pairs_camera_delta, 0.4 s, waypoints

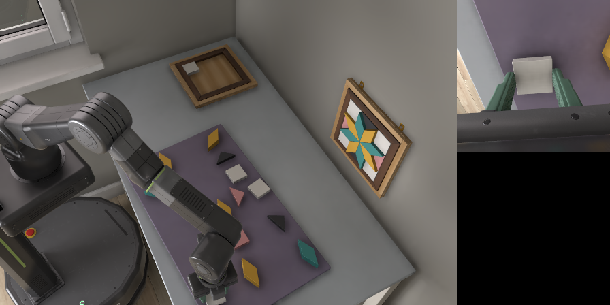R -38 360 1145, 0 60 80, 93 -30 22, 48. Base. Camera 1169, 0 -60 -80

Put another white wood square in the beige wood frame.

position x=-6 y=-87 z=+31 rotation rx=+0.0 ry=-0.2 rz=-0.5 grip=-10 | base forward=+0 left=+0 turn_left=+0.0
